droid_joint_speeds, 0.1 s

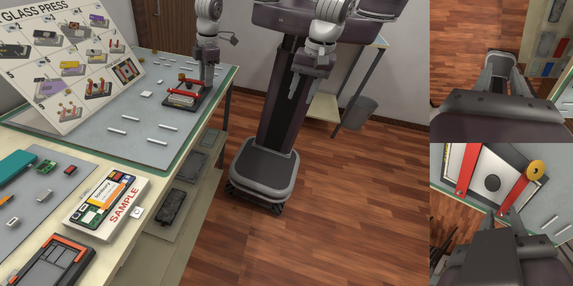R joints 14 23 51 91 0 15 27, 383 -267 901, 1 0 -100, -65 -76 -1, 36. L joints -21 29 31 95 1 25 -160, 412 53 949, -1 -1 -100, 0 -100 1, 40. Torso joints 796. Base. Camera 1019 48 1253, -68 -28 -68, -43 90 6

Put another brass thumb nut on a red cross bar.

[-0.01, 0.05, -0.05, -0.03, -0.15, 0.09, -2.05, 0.62, 0.00, 0.00, 0.00, 0.00, 0.00, 0.00, 0.00, 0.58, 0.000, 0.000, 0.000, 0.00]
